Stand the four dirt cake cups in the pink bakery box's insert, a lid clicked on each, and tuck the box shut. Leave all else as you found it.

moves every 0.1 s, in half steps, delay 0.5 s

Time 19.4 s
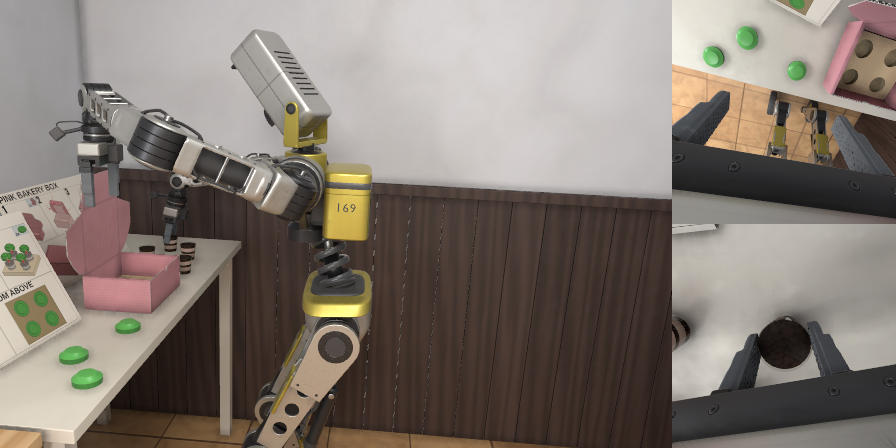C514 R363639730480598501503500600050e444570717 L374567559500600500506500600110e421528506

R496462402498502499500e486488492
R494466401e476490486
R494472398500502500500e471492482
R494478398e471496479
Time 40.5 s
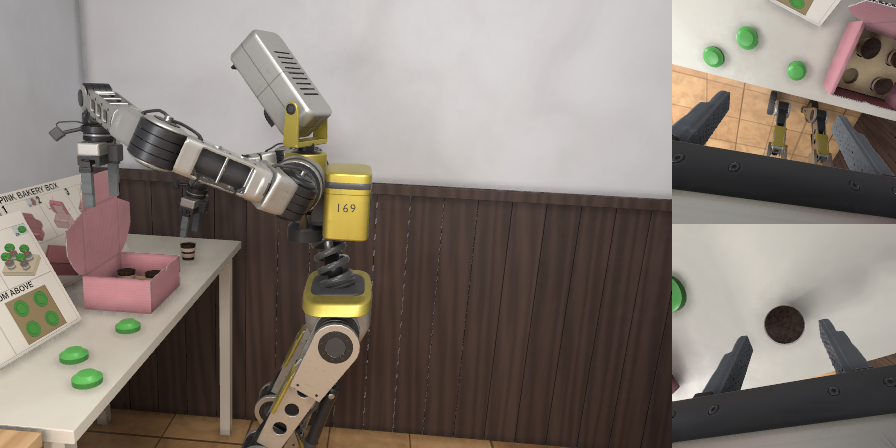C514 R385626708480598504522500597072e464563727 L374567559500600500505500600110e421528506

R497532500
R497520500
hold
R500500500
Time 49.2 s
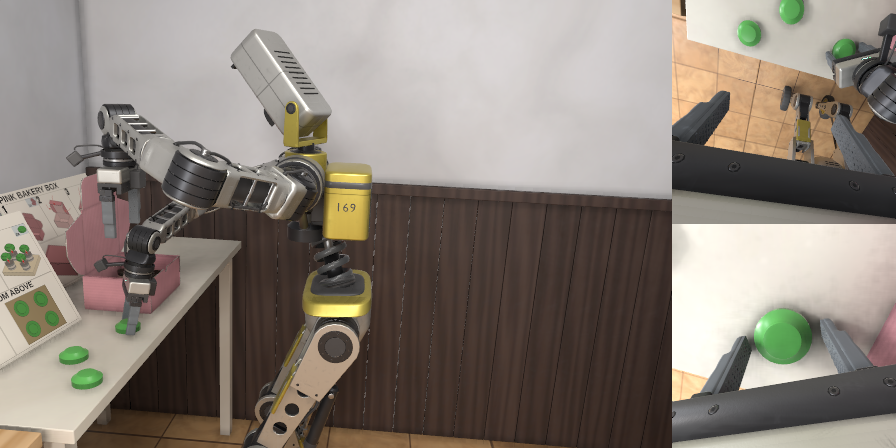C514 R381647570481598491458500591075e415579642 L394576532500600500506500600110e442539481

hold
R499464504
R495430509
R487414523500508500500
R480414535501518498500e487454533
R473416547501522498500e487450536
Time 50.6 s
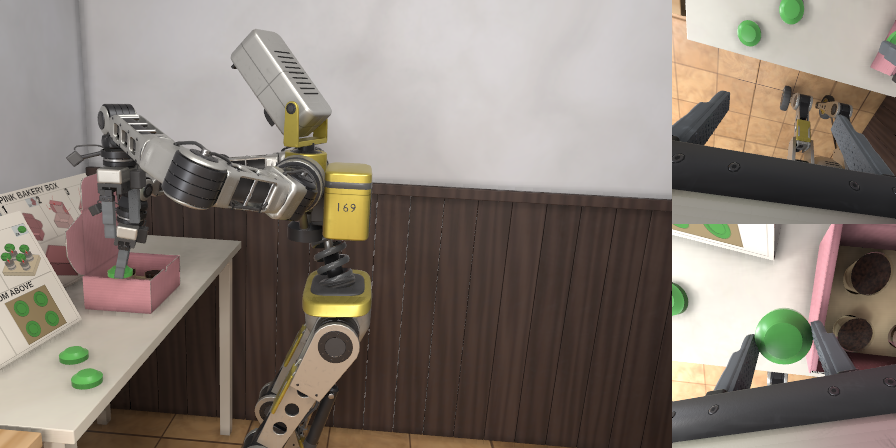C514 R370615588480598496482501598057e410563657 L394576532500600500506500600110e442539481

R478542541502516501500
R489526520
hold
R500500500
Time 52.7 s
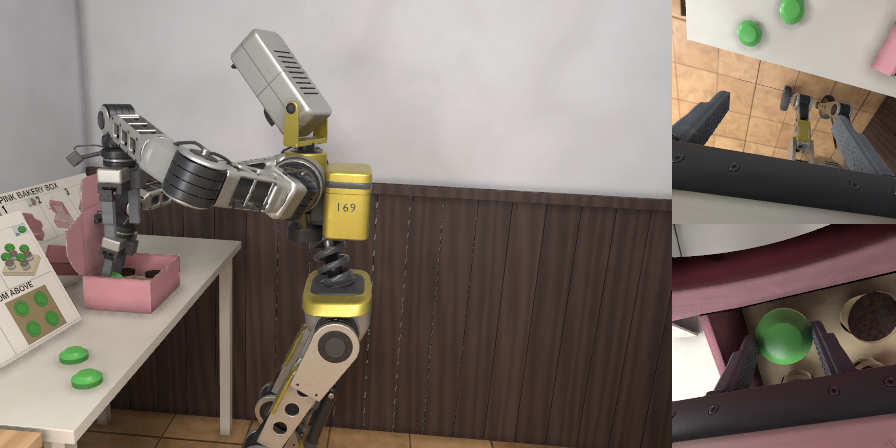C514 R356633611478598501509501600057e412572667 L394576532500600500506500600110e442539481

R500498500
R500490500
R500484500
R500486500
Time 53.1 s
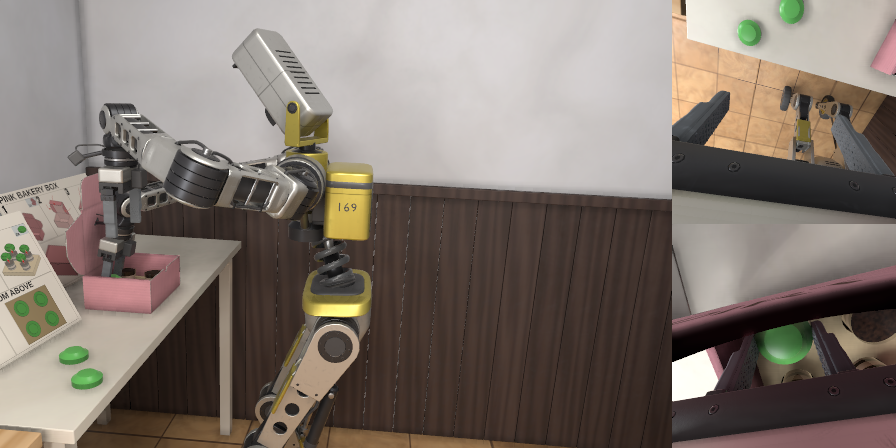C514 R356634611480598501509501600057e412573666 L395576532500600500506500600110e442539481

hold
hold
R503508500
R503516500
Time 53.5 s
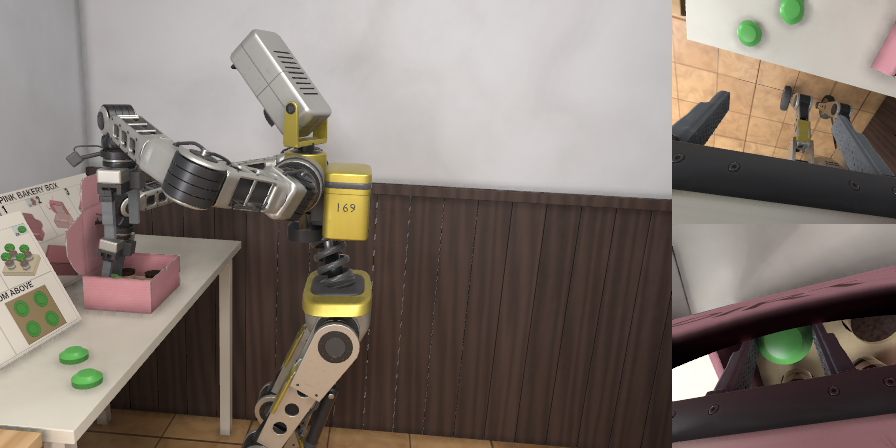C514 R356633611480598501509501600057e412571667 L394576532500600500505500600110e442539481

R503512500
R500504500500500500510
hold
hold
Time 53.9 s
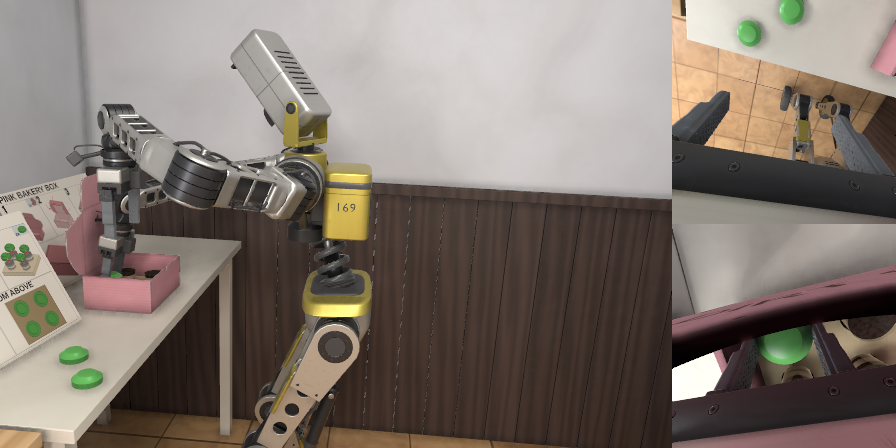C514 R356633611480598501509501600057e412571667 L394576532500600500506500600110e442539481

hold
R508462503
R514426511500498500500
R516422541500494500503
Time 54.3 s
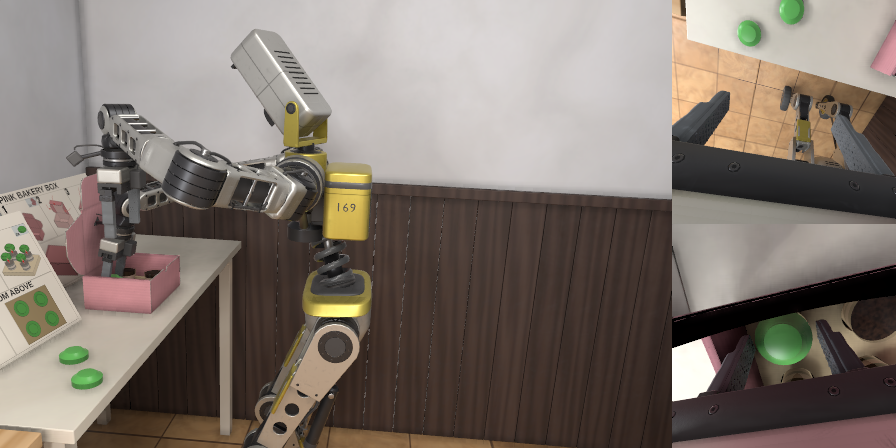C514 R357634611480598501509501600067e412572667 L394576532500600500506500600110e442539481

R515440571501488498504
R511456593500484500500e527472588
R509466601500480500500
R509478607501480498500
R509484607501480498504
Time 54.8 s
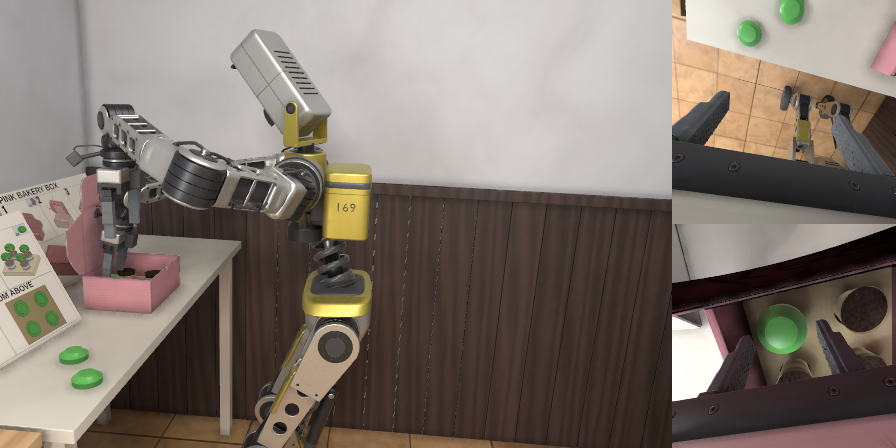C514 R359624613480598501508501600067e412567673 L394576532500600500506500600110e442539481

R512494607500480500500
R515504606500480500500
R517524601500480500500e555504562
R516548592500478500500e550508550
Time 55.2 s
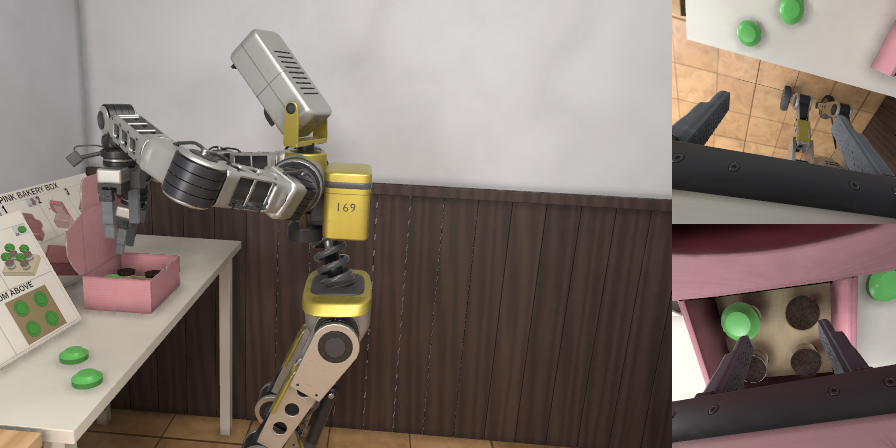C514 R361615634480598499495500600071e419562692 L394576532500600500506500600110e442539481

R513570577500478500500
R509582563500478500500
R506578543502482501500
R505564529502488501500
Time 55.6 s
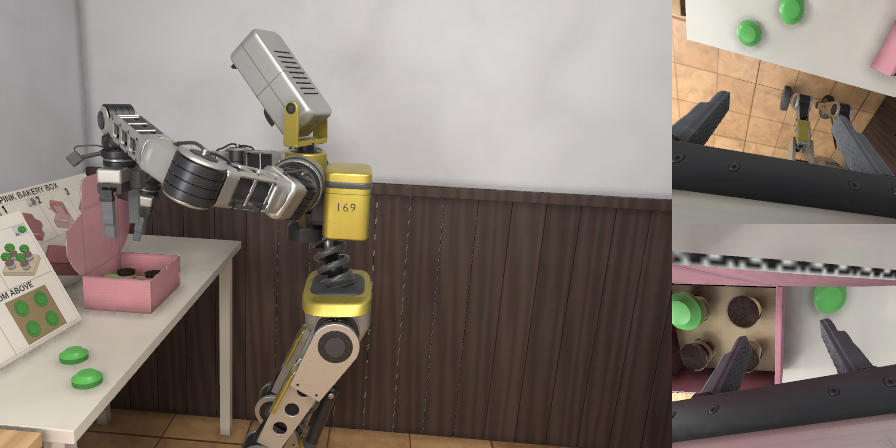C514 R363614657480598495480501598075e431563707 L394576532500600500506500600110e442539481

R503536515500494500500
R501512506500498500500
hold
hold
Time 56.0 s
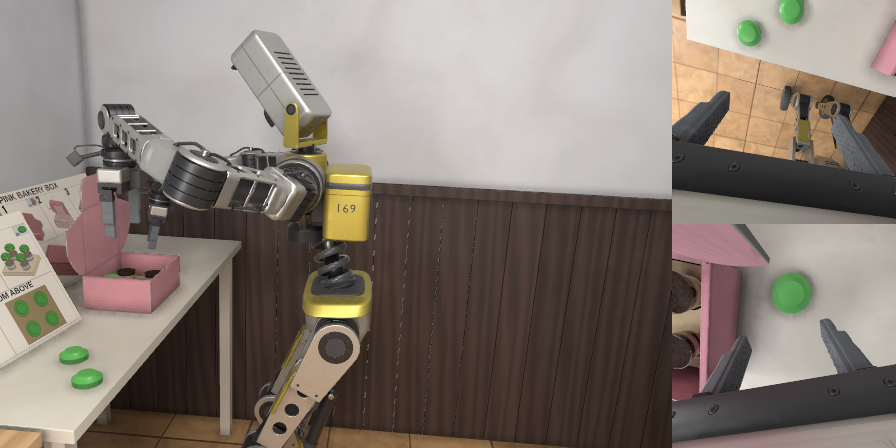C514 R366630672481598492464501593075e438568713 L394576532500600500506500600110e442539481

R485516490
R468532482
R464538481
R468532485
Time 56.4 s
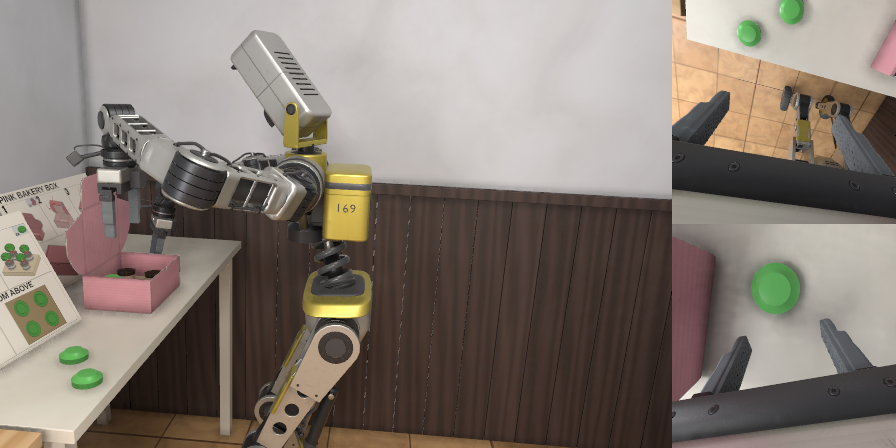C514 R366636675481598492460500592075e439570713 L394576532500600500506500600110e442539481

R470528486
R473526489
R482516493
hold
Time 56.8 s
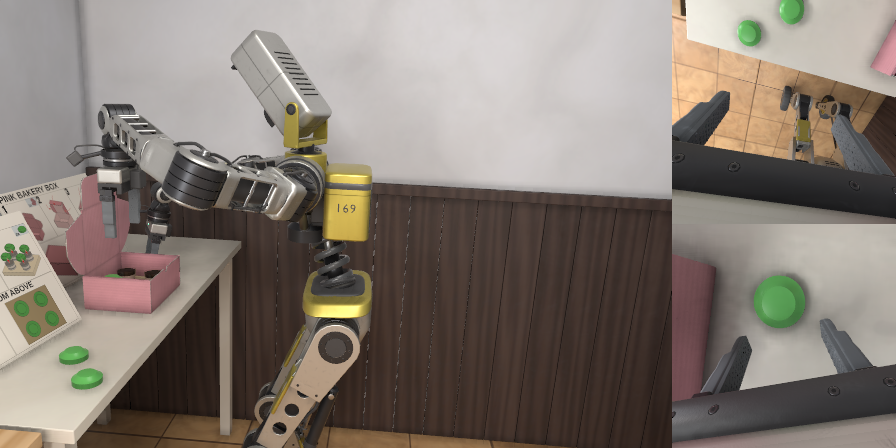C514 R361642672481598492460500592075e434573709 L394576532500600500506500600110e442539481

hold
R500500500500500500469
R500500500
hold
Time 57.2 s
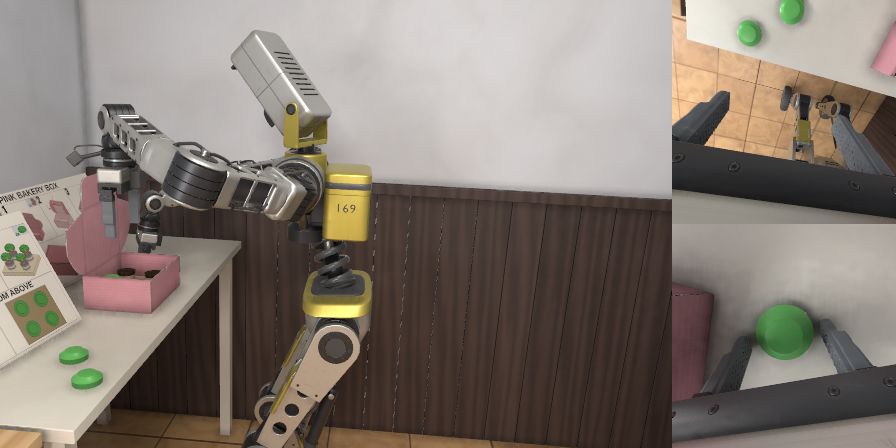C514 R356647670481598492460500592075e430576703 L394576532500600500506500600110e442539481

hold
hold
hold
R518472509
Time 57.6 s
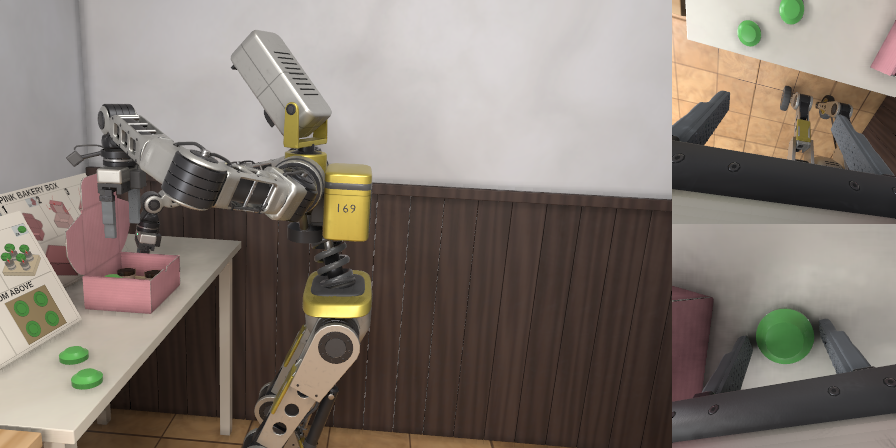C514 R355647670481598492460500592056e430576703 L394576532500600500506500600110e442539481

R539442515
R548424513500504500500e537456547
R547424502500508500500e531456538
R527422476500514497500e507466513
R503422451500522497500
R488424432500526500500
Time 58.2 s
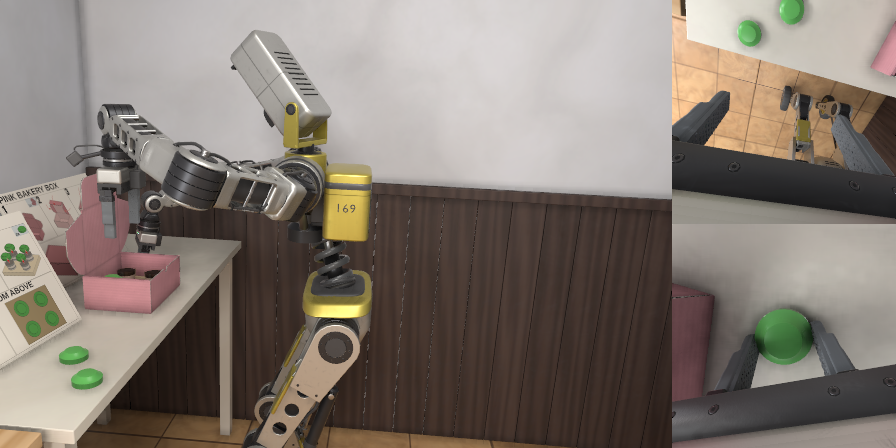C514 R358643671481598492460500592056e434573708 L394576532500600500506500600110e442539481

R486432425500528500500
R485452416500528500500
R484474408500526500500
R484504408500526500500
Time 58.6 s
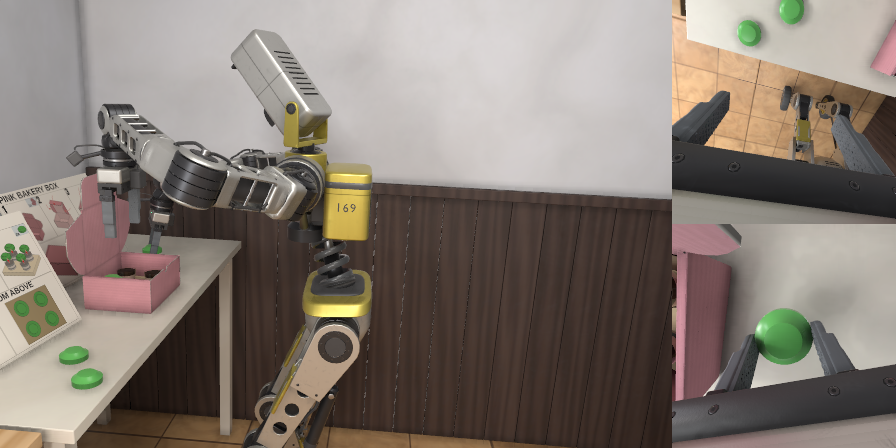C514 R366626669480598493468500595056e436565711 L395576532500600500506500600110e442539481

R486530415500526500500
R488546434500522500500
R492544455499516502500e480514461
R496528479499510502500
